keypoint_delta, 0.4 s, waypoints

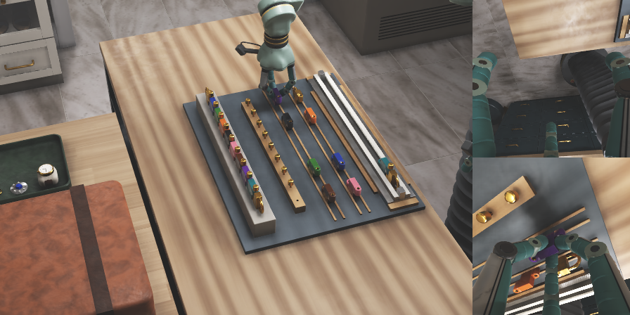R 80 1197 1565, 0 100 0, 69 0 73, 12, tips 0 -14 147, 12 7 146, -13 8 147. L 462 961 957, 0 100 0, -64 0 77, 142, tips 0 82 147, 71 -41 147, -71 -41 147. Base. Camera 2136, -1 67 74, 100 2 0

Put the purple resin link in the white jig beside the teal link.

R553466447509500510492500492t500510495i490495495m512492493 L501500499499500500499501500 B500500500
